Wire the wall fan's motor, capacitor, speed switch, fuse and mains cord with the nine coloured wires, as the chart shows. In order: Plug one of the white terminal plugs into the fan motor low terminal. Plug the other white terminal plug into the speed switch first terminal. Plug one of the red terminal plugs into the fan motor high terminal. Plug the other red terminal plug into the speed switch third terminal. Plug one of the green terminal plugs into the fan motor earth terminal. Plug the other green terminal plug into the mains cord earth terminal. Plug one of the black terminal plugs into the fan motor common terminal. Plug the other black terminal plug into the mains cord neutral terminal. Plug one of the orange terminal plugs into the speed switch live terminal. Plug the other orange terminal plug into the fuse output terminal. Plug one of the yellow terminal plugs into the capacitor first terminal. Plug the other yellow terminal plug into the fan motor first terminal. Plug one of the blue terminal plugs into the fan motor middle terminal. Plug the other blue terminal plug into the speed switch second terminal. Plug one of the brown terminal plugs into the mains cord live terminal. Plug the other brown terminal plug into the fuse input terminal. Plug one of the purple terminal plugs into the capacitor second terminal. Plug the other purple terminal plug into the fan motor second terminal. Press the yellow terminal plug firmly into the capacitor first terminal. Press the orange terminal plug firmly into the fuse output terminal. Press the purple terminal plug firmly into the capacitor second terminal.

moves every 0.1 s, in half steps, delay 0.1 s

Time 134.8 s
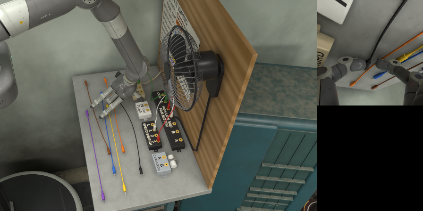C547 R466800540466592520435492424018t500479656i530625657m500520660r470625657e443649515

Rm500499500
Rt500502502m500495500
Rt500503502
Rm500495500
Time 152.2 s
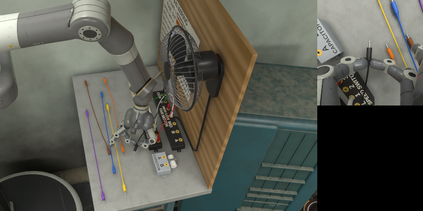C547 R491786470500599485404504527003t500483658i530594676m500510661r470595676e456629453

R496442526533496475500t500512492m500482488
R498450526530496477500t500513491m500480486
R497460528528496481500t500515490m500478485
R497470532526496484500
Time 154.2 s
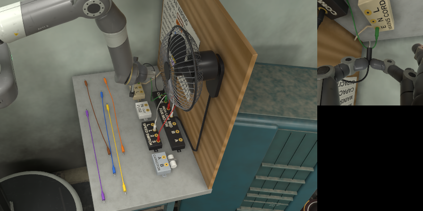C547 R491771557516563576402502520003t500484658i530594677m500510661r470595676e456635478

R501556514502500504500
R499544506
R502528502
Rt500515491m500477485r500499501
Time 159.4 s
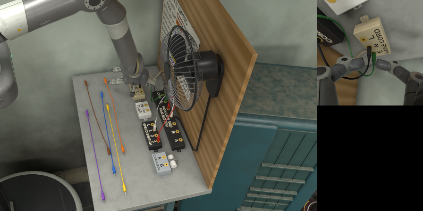C547 R490781553512584552402502519020t500477657i530625657m500520660r470625657e451630490

R486442452488492483500
R484444440484492480500
R483458424478492480500
R480476412476492482500
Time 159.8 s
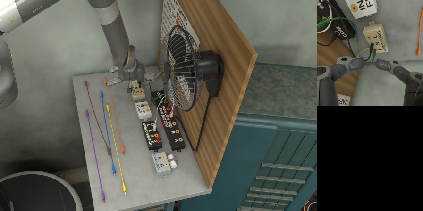C547 R488768540522587544402518512020t500477657i530625657m500520660r470625657e440614495

R478496397471494485500
R477510387469494487500
R477516383467494491500
R477518383464496497500
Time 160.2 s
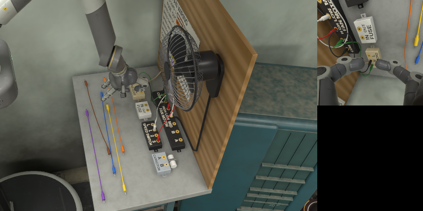C547 R483768517529592527405530502020t500477657i530625657m500520660r470625657e432611505

R477518383462496500500
R479520385459496506500
R481528400461496510500
R486536416460494514500
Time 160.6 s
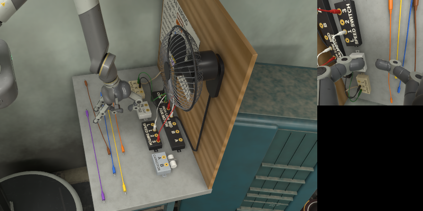C547 R478772491527596501404527490020t500477657i530625657m500520660r470625657e431614509

R490546439462494518500
R494554457464494521500
R501556472468494521500
R502552484472494521500
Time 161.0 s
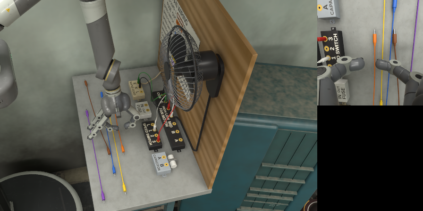C547 R476782478514596476403509479020t500477657i530625657m500520660r470625657e443622499

R499540492476494520500
R498526496480494516500
R500512498487496509500
hold
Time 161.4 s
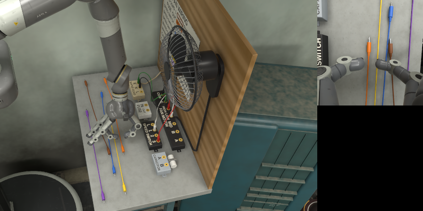C547 R475790476503592461404492475020t500477657i530625657m500520660r470625657e450631494

R500500500500500500500
hold
R500502498
R503514494
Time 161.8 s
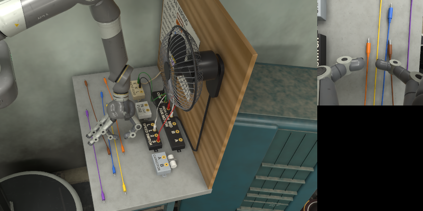C547 R475790476502592460404491475020t500477657i530625657m500520660r470625657e450631494

R503528488
R504538484
R504542484
R503532492
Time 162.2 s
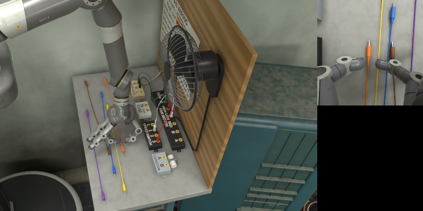C547 R476797473502592460404491475020t500477657i530625657m500520660r470625657e452638494

R500520498
R500510500t500500501
hold
Rt500498503
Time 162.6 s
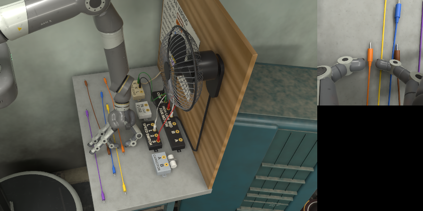C547 R477800473503592460404492475018t500479656i530625657m500521660r470625657e453640494

hold
Rt500501503m500496501
Rt500503502
Rm500495500
R496508500t500503501m500494499
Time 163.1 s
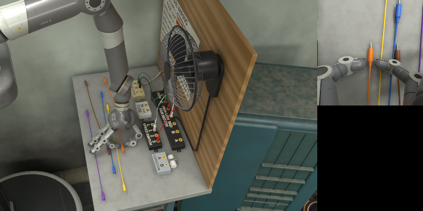C547 R477800473503592460404492475014t500481656i530625657m500519661r470625657e453640495

Rt500502501m500499499
Rt500502502
Rt500502501m500501500
Rt500502501
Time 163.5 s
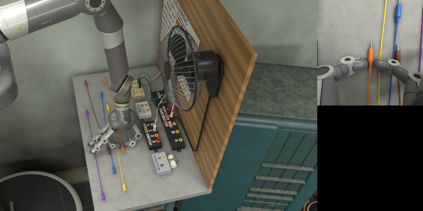C547 R477800473503592460404492475011t500484656i530625657m500518660r470625657e453640494

Rt500502501
Rt500502501
Rt500502501
Rt500502501
Rt500502502
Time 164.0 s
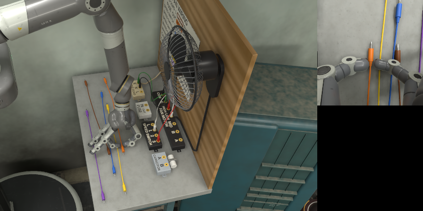C547 R477800473503592460404492475008t500486656i530625657m500518660r470625657e453640494

Rt500502502
Rt500502502
Rt500502501
Rt500502501
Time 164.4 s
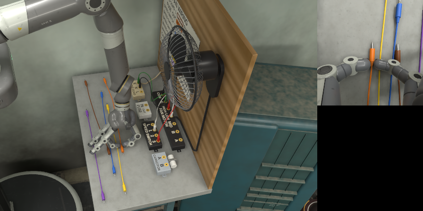C547 R477800473503592460404492475005t500489657i530625657m500518660r470625657e453640494

Rt500502501
hold
Rt500502499i500498501m500492497r500498501
Rt500507496i500495504m500484492r500495504
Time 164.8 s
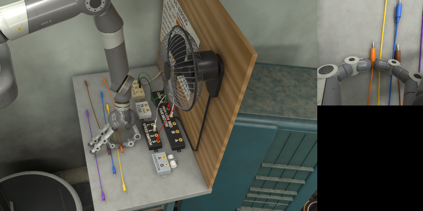C547 R477800473503592460404492475004t500490657i530625657m500518660r470625657e453640494

Rt500511493i500493506m500477487r500493506
R496506500i500492506r500492506
R496500500t500512492i500492506r500492506
R496492500i500492506m500477486r500492506
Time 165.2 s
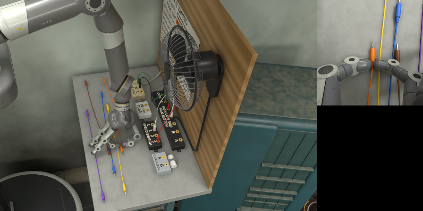C547 R477800473502592460404491475004t500490657i530616664m500517660r470620661e453640494

R500482500t500513492i500492505r500492506
R502472500t500512493i500492505m500479488r500492505
R500474500t500509495i500492505m500484492r500492505
R498482500t500506496i500492505m500489495r500492505
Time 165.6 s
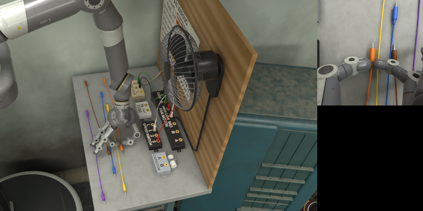C547 R476795473503592460404492474003t500490658i530606670m500516660r470610668e452635493

R500490500i500492505r500492505
Ri500494503r500492505
Ri500497501r500492504
hold
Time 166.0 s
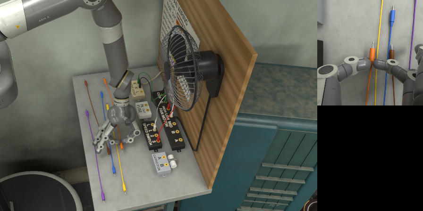C547 R476793473503592460404492475003t500489658i530598676m500516660r470601674e452634493

R500500500502500500500i500498500
R502490502515504493500i500497501r500497501e492478499
R506478503528508485500e482456500
R510464505536510481500t500507495m500488494e478444494
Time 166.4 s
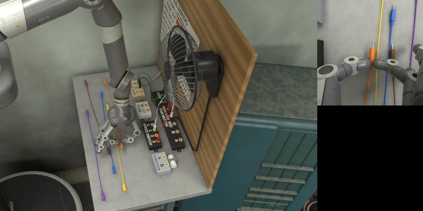C547 R477792473505594467403497476003t500489658i530595676m500516660r470595676e450629493

R509456507540510484500t500508494m500486492
R515446509544510484500t500510493m500484491
R517440512546510486500t500511492m500482489
R521440516547510488500t500513491m500480487
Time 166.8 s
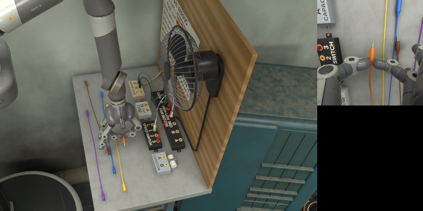C547 R480782476516599496402516486003t500489658i530594676m500516660r470594676e445616487

R528446519549508491500t500514490m500478486
R538456524549508495500e510480376
R545466532548508499500m500477486e513500387
R558474548552508503500t500515490e520522399
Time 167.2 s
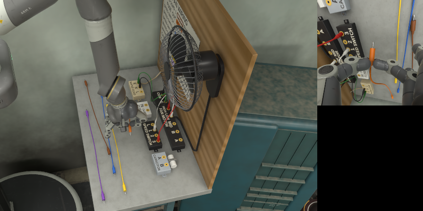C547 R487771482523593528403524501003t500489659i530594676m500516660r470594676e447611463

R573480557554510507500e528544422
R578490562551512513500
R575502561549514517500
R558522550542512518500
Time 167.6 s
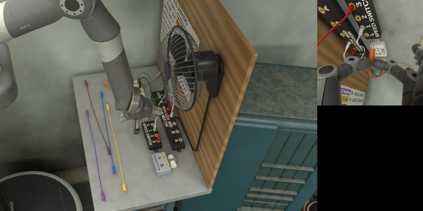C547 R502767495521578559402513517003t500489659i530594676m500515660r470594676e454623452

R539542534533512515500
R520554518519508508500
R507558511
R503546506
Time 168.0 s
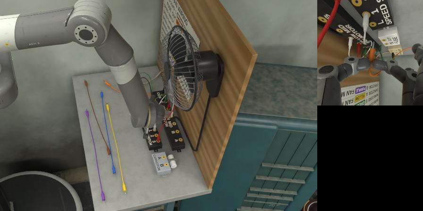C547 R509776502518567572403500524003t500489660i530594676m500515660r470594676e460640449

R502528502
R502512500t500515489m500481489
Rt500512492i500498501m500484492r500498501
Rt500509494i500497501m500489495r500497501
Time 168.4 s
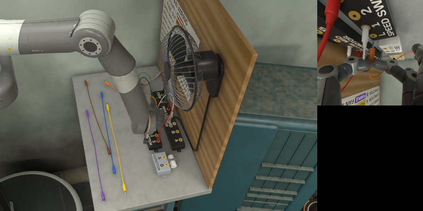C547 R509781503518567572403500525003t500489660i530594676m500515660r470594676e461643449

Ri500499501r500499501
R500502500i500501500
R500508500r500501499
R500514502
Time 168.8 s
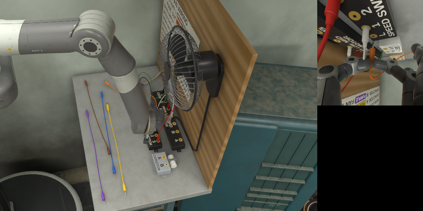C547 R509782503519567572403500525003t500489660i530594677m500515660r470593677e461644449

R500516502
R500512500
R500510498
R498508498498500500500
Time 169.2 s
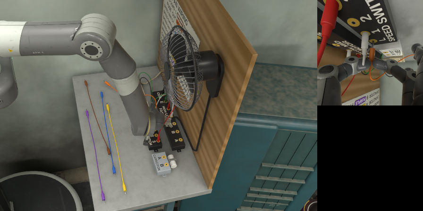C547 R509785503519567572403500525003t500489660i530594677m500515660r470593676e461647449

R496504496492500503500
R495504489485500505500t500510493i500501499m500486492r500501500
R493506485480500504500t500511492m500484491
R492506481475500506500t500513491m500482489
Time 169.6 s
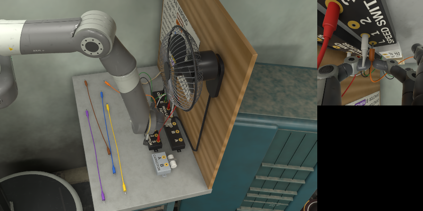C547 R509785502517572567403500525003t500489659i530594677m500515660r470594676e461643454

R493508487475500508500t500514490m500479488
R498512496475500508500t500515489m500477486
R498514500484500504500t500516489m500476485
R498514500
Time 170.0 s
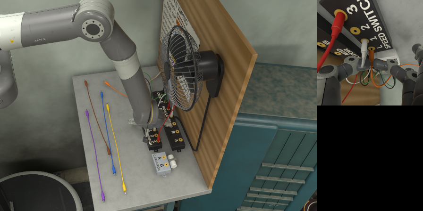C547 R508787500514583554403500524003t500489659i530595676m500515660r470594676e459638464

R498518498
R498520498
R498520502
R500514504
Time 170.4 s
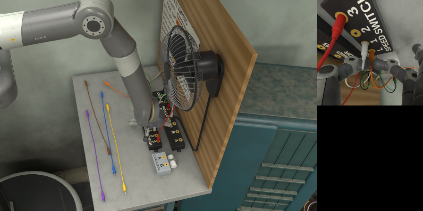C547 R508788500514584553403500524003t500489659i530595676m500516660r470594676e460640465

hold
hold
R498508504
R498504504
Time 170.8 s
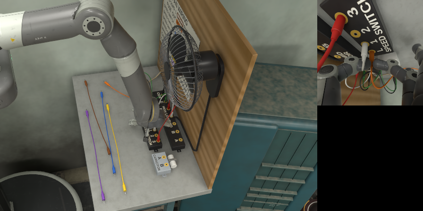C547 R508788500514584553403500525003t500489659i530595676m500515660r470594676e460640465

R500500504
R500498504
hold
hold
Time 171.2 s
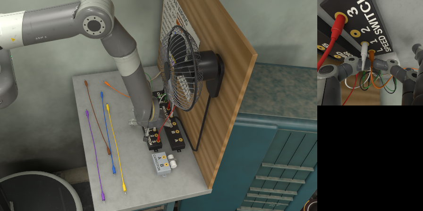C547 R508788500513584553403500524003t500489659i530595676m500515661r470594676e460639465

R500498502m500477485r500501500
Rt500509492i500508496m500483489r500508496
Rt500498497i500517491m500495496r500517491
Rt500489499i500525485m500504499r500525484
R500498502t500488499i500517489m500506500
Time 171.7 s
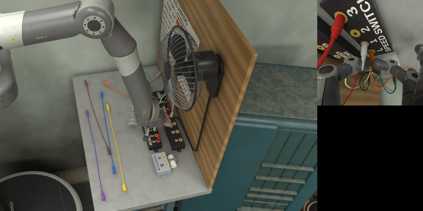C547 R508788500513584553403500524004t500487658i530606670m500514660r470606670e460639465

Rt500489500i500514489m500507501r500514490
Rt500492500m500503501
Rt500495500i500505496r500504497
R500498498
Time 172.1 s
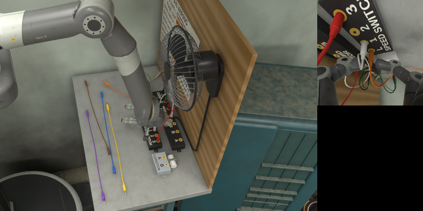C547 R508788500513584553403500524021t500476657i530624658m500520660r470624658e460639465

R498494496t500501501
R497488492t500503501
R497476488t500503500
R496464484500498500500
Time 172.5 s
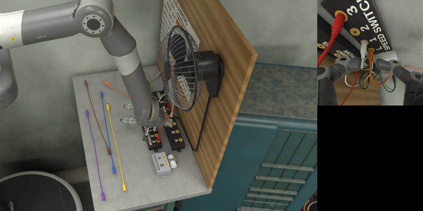C547 R508786499514584553403500524021t500476658i530624658m500520660r470625657e459636464

R489454489498492498500t500502500
R482446500498486496500
R474440522499482494500t500501500
R464442541497478494500
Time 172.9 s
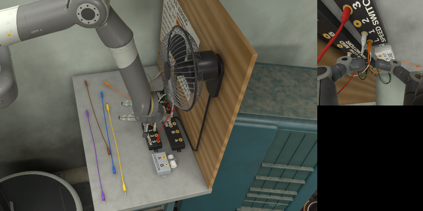C547 R505775498512584553402503517019t500478658i530623658m500520660r470625657e455625465

R454454560494474495500
R445472575494472495500e476464538
R437494588494470495500e484480543
R433506594492468497500e485492557
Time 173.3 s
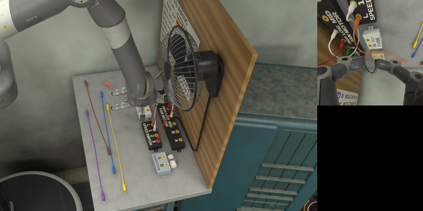C547 R494766512506586551400508497019t500478658i530623658m500520660r470625657e449617473

R428514600492468499500
R426514601490468499500
R426514599490468501500
R428514598490468503500
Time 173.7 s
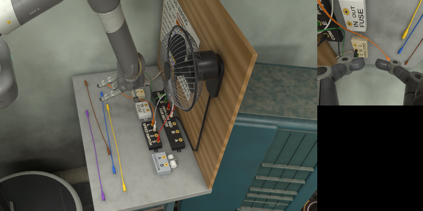C547 R478769534495589546404509472019t500478658i530623658m500520660r470625657e445617490

R430516598489468505500
R433520594489470505500
R442528583491470505500
R454536566491472507500
